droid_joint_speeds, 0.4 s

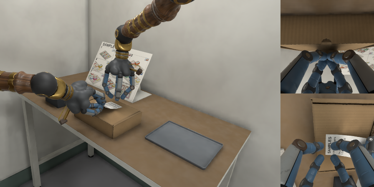R joints 32 72 -114 78 81 -66 -67, 690 -153 913, -9 3 -100, -47 88 7, 32, tips 0 -26 179, 26 0 179, 0 26 179, -26 0 179. L joints 61 17 -124 98 -37 -53 19, 587 -119 901, 81 -26 -52, -13 80 -59, 6, tips 0 12 177, 12 0 177, 0 -13 177, -12 0 177. Torso joints 560. Base. Camera -150 -555 1319, 87 30 -38, 36 -93 9

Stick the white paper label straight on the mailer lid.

[0.06, -0.04, -0.13, 0.21, -0.28, 0.15, 0.29, 0.83, 0.000, 0.000, 0.000, 0.000, 0.000, 0.000, 0.000, 0.000, 0.000, 0.000, 0.000, 0.000, 0.00, -0.01, 0.01, -0.04, -0.02, 0.03, 0.02, 0.99, 0.000, 0.000, 0.000, 0.000, 0.000, 0.000, 0.000, 0.000, 0.000, 0.000, 0.000, 0.000, 0.003, 0.000, 0.000, 0.000]
